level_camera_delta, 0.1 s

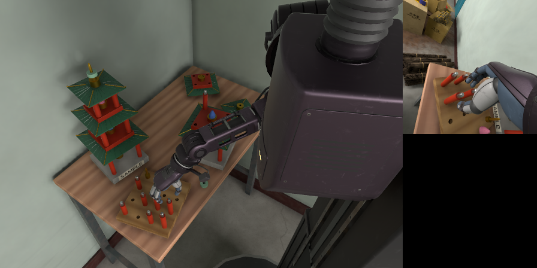R -102 795 479, 0 100 0, -92 0 -39, 39, tips 12 13 104, 19 65 105, 5 65 105, -9 33 55, -18 33 50. Base. Camera 1703, 0 74 68, 100 0 0

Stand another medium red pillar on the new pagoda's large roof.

R500513501500500500478t500512500i500488500m500488500r500500500l500500500 B500500500
